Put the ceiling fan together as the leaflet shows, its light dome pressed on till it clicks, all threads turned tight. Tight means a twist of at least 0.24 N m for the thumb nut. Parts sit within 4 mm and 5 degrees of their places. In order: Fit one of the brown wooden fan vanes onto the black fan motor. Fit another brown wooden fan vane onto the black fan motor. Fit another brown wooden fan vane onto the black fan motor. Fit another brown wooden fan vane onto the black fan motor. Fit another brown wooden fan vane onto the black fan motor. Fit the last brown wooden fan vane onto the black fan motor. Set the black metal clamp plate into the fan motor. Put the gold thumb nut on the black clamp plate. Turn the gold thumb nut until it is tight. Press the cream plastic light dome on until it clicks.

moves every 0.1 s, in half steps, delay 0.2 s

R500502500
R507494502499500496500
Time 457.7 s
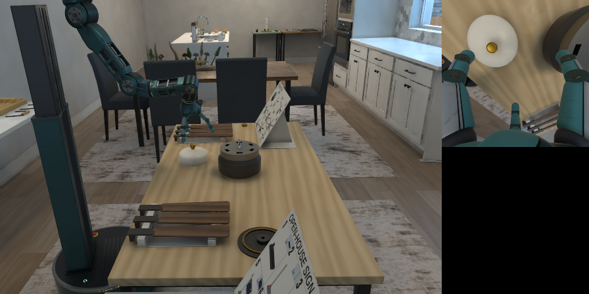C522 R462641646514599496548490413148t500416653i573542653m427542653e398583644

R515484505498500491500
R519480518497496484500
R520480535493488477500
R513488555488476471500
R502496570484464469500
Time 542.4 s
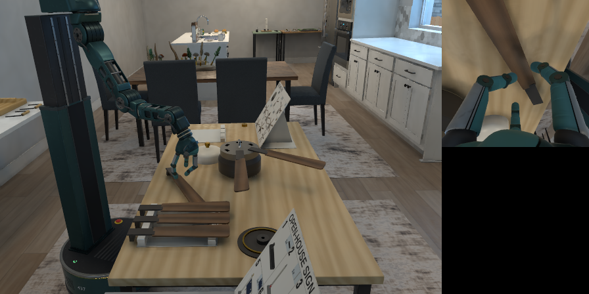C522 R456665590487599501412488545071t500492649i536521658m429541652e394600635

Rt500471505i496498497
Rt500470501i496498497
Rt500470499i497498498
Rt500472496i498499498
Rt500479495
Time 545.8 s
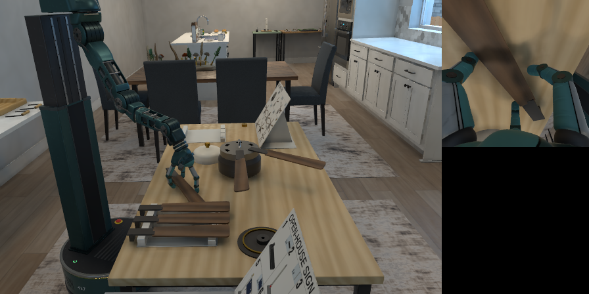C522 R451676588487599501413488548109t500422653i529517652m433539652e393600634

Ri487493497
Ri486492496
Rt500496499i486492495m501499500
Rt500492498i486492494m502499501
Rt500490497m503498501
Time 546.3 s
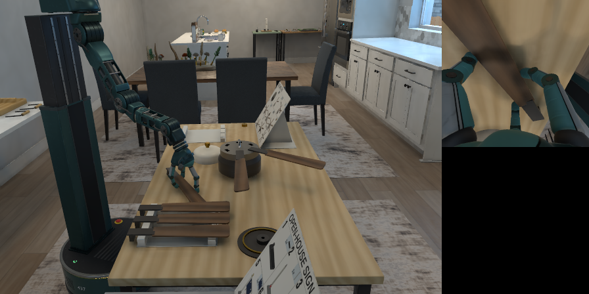C522 R451676588487599501413488548100t500421653i516509655m433539652e393600634

Rt500491497m505497502
R500502500502500499500t500495499m506496502
Rt500502501m508495502
hold
hold
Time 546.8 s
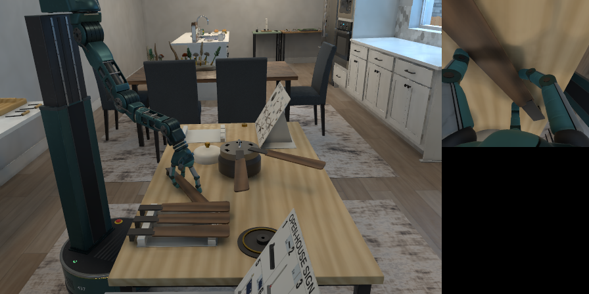C522 R451676588487599502413488548107t500408649i513508654m432539652e392600634

R500490500
R502472499
R502452499497494500500
R502438499493484498500
R503438500487470498500
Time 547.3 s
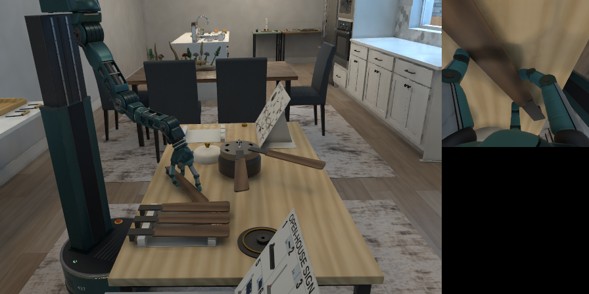C522 R451674588487599502413488548105t500410649i513508654m433539652e391601635

R503446500482458497500
R503458497476450497500
R503468497473444497500
R503476497470440497500
R502480496469438498500
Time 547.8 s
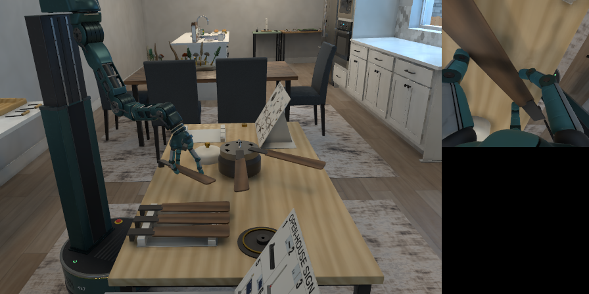C522 R451659587491599485403495522105t500410649i513508654m433539652e386605639

R500484494470436499500
R500486494470436499500
R500486497470436502500
R502488499470436502500
R504490499470436502500
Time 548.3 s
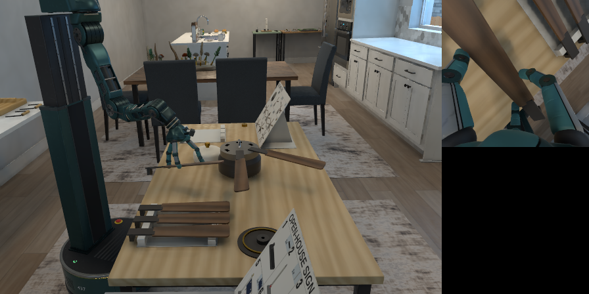C522 R452653586509591459406495467105t500410649i513508654m433539652e379610644

R506492500471436504500
R508490501470436508500
R510492502470438511500
R513494502470438511500
R514494504469440514500
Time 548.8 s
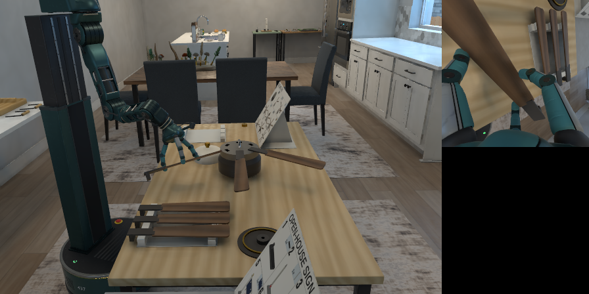C522 R454649585534579448439477424105t500410649i513508654m433539652e375611645

R515496505469440516500
R515496505469440519500
R517498507470442521500
R519498507469442522500
R519498507469442525500
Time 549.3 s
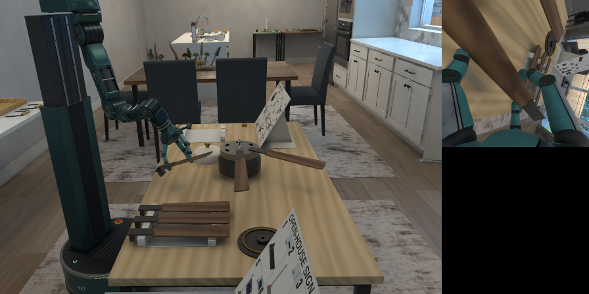C522 R458647587552570452491449415105t500409649i513508654m433539652e377610642

R519496507469442525500
R521496508471442525500
R521496508473442527500
R522492510474442528500
R522492510474442528500
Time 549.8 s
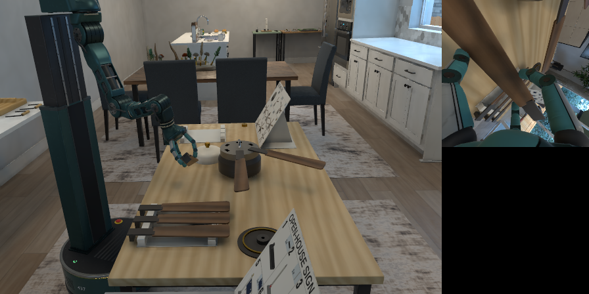C522 R463646589560571463544432441105t500409649i513508654m433539652e385606640

R522490510477440528500
R519490510481440530500
R516488510482442531500
R515488511484440533500
R513486512488440535500
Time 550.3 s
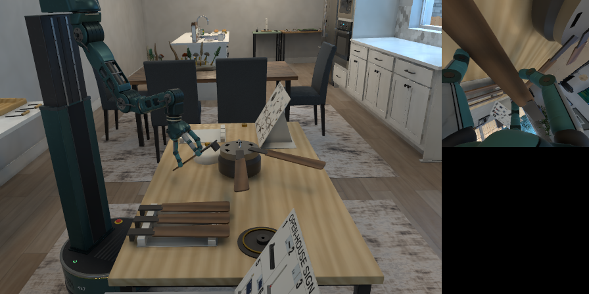C522 R468644592557580479580441490105t500409649i513508654m433539652e395600637

R510484515489442536500
R506480519492444539500
R503480521493444541500
R498478523496444541500
R497478524497448542500
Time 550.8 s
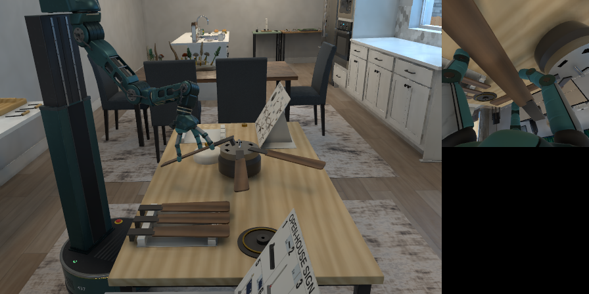C522 R471640596535593495586470541105t500410649i513508654m433539652e407590636

R495480525499452541500
R494486524499458538500
R493498519498466531500
R493508514498474523500
R495514510500484516500
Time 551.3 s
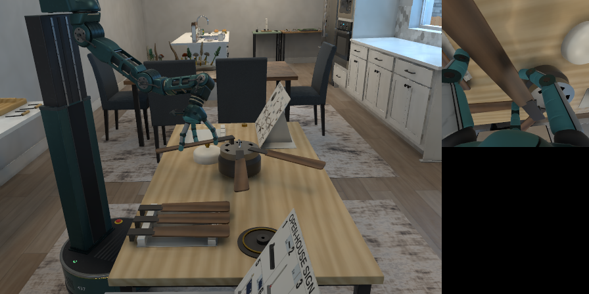C522 R469635602499600501564499577105t500410649i513508654m433539652e419578639

R497512505499492508500
R500508503498496504500
hold
hold
R502502499
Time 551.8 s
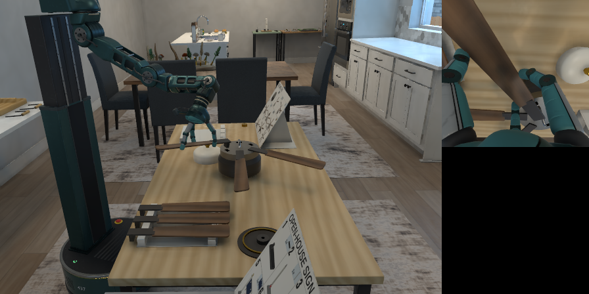C522 R467637604486599500552508585105t500410649i513508654m433539652e422574641

hold
hold
hold
R503514500
R504522499497502500500
R504520499
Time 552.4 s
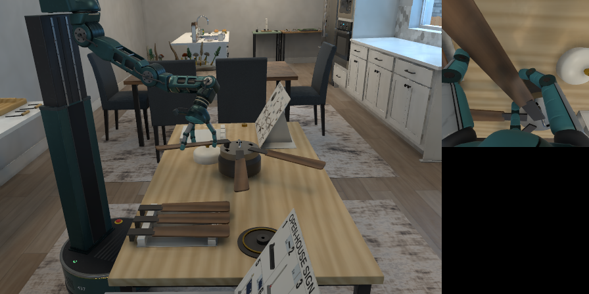C522 R467637604486599500552508585105t500410649i513508654m433539652e422574641

R503512497
R503510497
R503508497
R503512497498500494500
R497518500495500488500
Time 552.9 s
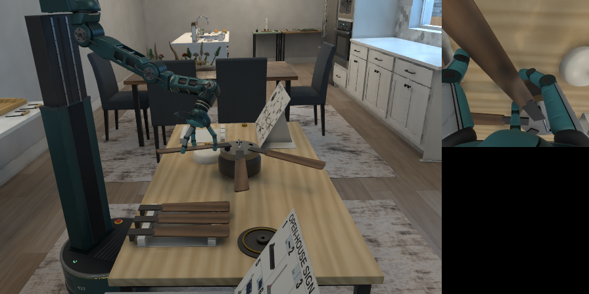C522 R468641604486599499552509585105t500410649i513508654m433539652e424570640

R494522502495500488500t500514504m499500500
R494520502496500490500t500520504m498501500
R498514501499500493500t500524504m498501500
R501506502499500496500t500520504
R504502499t500512503m501500500
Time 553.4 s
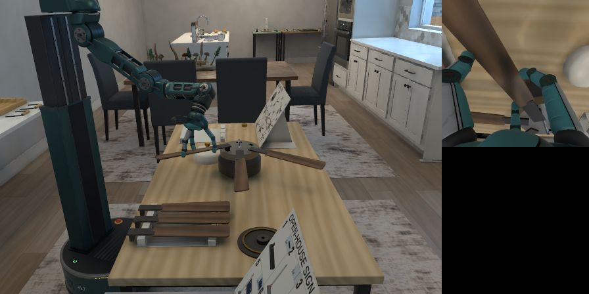C522 R467645604494600496552507585100t500420652i515509655m433539652e418581642

Rt500502503m503498500
hold
hold
R502500499498500501500t500494497m501500500
R502498499498496501500t500487494m501500501
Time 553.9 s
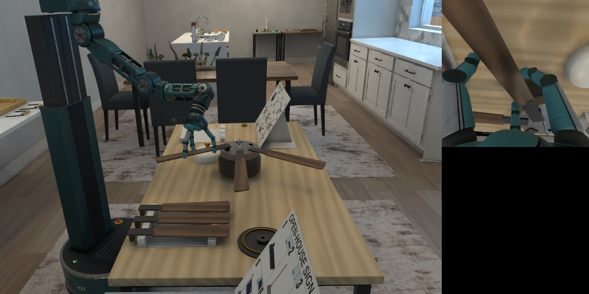C522 R467645604495600495552507585098t500424654i516509655m433539652e417583643

R503498497497494503500t500481490
R502498499497494503500t500483491m504498502
R503498500497494503500t500491496m507496503
R501502502497492503500t500507505m511494504
hold
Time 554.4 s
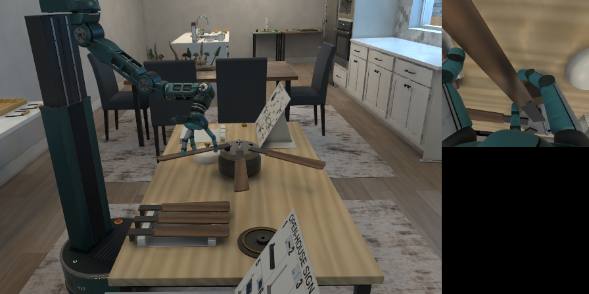C522 R467644603494600493549509587110t500403644i511507654m430540652e417583643

R500502503
hold
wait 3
R500504503501494502500
R500504503501492502500
R498504501501490502500
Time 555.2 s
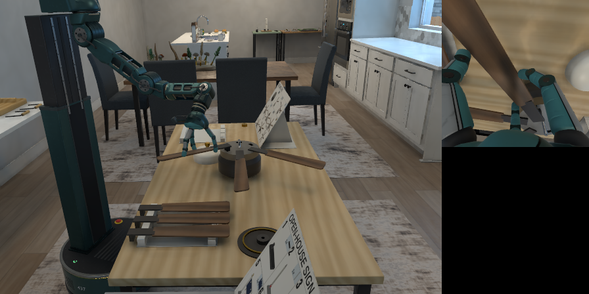C522 R467644603494599491548511587105t500411650i513507654m431540653e417583644

R498504501501490502500
Rt500509502m504497499
Rm504498499
Rt500507502
Rm508495501
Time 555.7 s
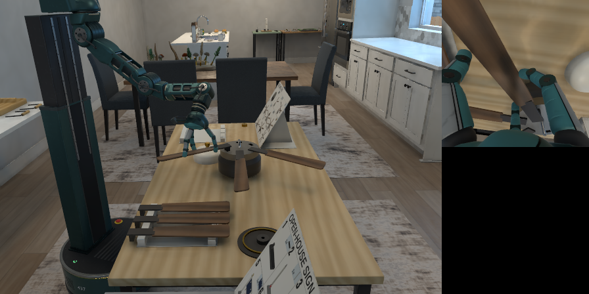C522 R467644603494599491546510588105t500412650i514508655m431540653e416584644

Rt500503502m511494503
R500502503503494500500t500500502m513492505
R500502503504494502500
R500502503506494500500
R500502503506494500500t500501498m503498501
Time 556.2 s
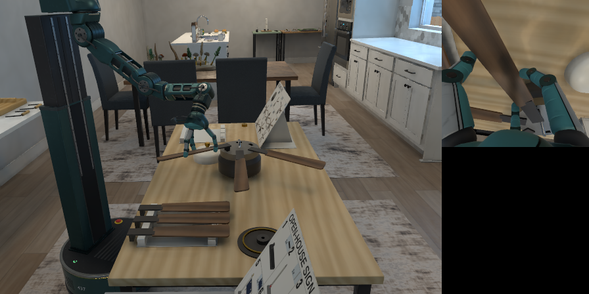C522 R467644603494599492545510589101t500418653i515508655m432539651e416584644

Rt500500496m504498501
Rt500498495m505497502
R500504503t500497496m508496502
Rt500498500m510494503
Rt500502503m512493503
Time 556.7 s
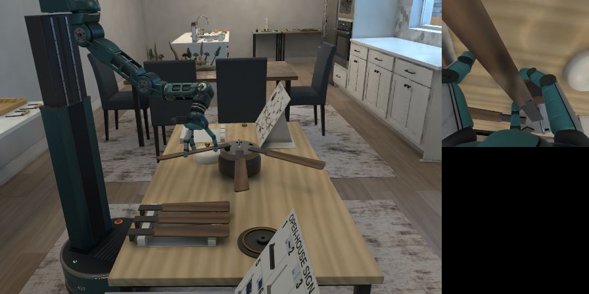C522 R467644603495600494545507589102t500418650i515508655m431540652e416584643

hold
hold
hold
R500504503504494502500
R498504501507494502500
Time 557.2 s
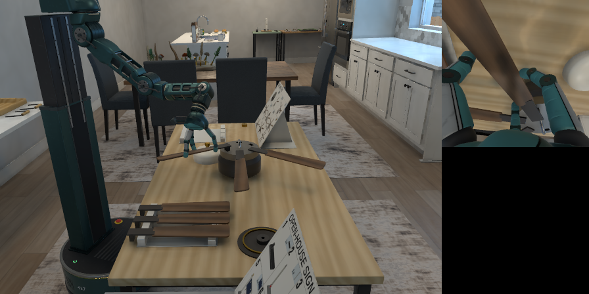C522 R468644603495600494545507589101t500418651i515509655m432539652e416584643

R498506501507494502500
R497506503507496502500
R497506503508496501500
hold
R500504503504494502500
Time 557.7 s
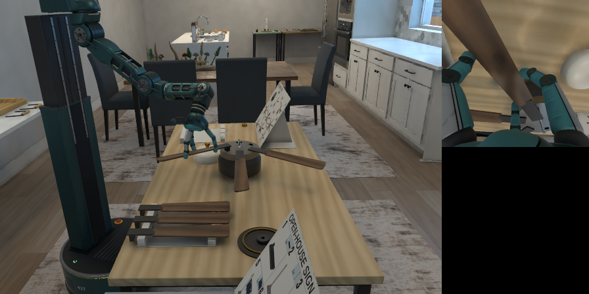C522 R467644602495600499545503589101t500418651i515509655m432539652e416583642

hold
hold
hold
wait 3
R498504504504494502500
R498504501506494500500
